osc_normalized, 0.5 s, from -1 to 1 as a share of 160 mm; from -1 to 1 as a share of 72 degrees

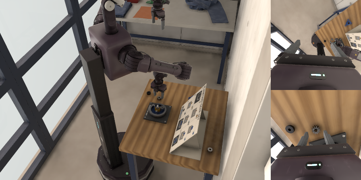R 321 -86 44, 0 0 -100, 45 -89 0, 53. L 485 163 480, 0 0 -100, 0 -100 0, 110. Base. Camera -434 -1274 1428, 31 66 -68, 87 -49 -7

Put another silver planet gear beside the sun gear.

[0.027, 0.014, -0.121, -0.001, 0.002, 0.012, 0.61, 0.000, 0.002, 0.000, 0.000, 0.000, 0.000, -1.00, 0.000, 0.000, 0.000]
